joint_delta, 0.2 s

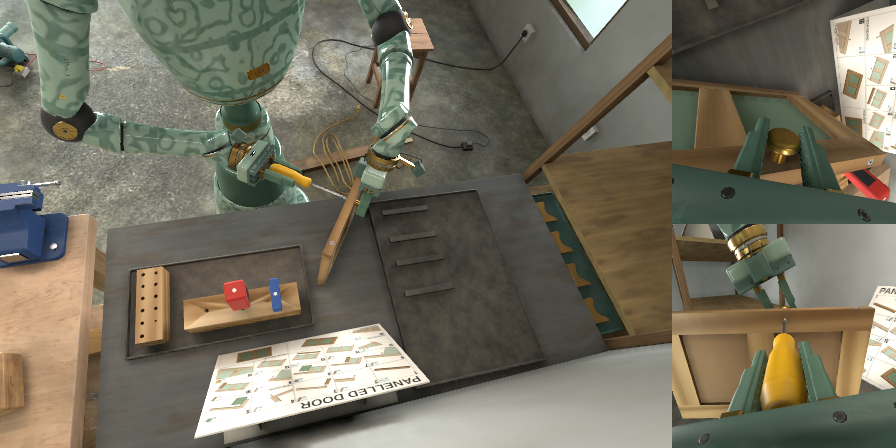R joints 5 34 -65 101 70 44 99, 364 -60 234, 87 50 1, 49 -85 20, 31. L joints 48 14 -57 74 75 -83 -82, 525 29 233, 22 -36 -91, 45 -79 42, 30. Torso joints 558. Base. Camera 743 -330 961, -27 34 -90, 62 78 11

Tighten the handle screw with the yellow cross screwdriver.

R466487547500471461237490 L500500500500500500501471 B500500500
